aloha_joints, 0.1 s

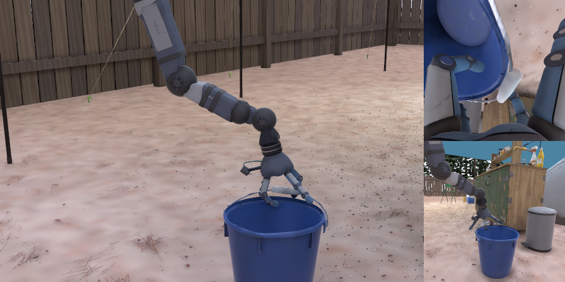R joints -20 11 62 1 -59 -47, 388 138 258, 25 8 -97, 37 91 17, 52, tips 0 -34 135, 115 0 129, 0 35 135, -115 0 129. Torso joints 6. Base. Camera 1110 -1298 844, -55 80 -24, 83 56 -2
[-0.345, 0.200, 1.087, 0.010, -1.023, -0.828, 0.35, 0.000, -0.034, 0.135, 0.115, 0.000, 0.129, 0.000, 0.035, 0.135, -0.115, 0.000, 0.129, 0.006, 0.000, 0.000, 0.000]

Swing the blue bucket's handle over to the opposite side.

[-0.308, 0.119, 1.338, 0.005, -1.151, -0.816, 0.34, 0.000, -0.034, 0.135, 0.115, 0.000, 0.129, -0.001, 0.033, 0.135, -0.115, 0.000, 0.129, 0.006, 0.000, 0.000, 0.000]
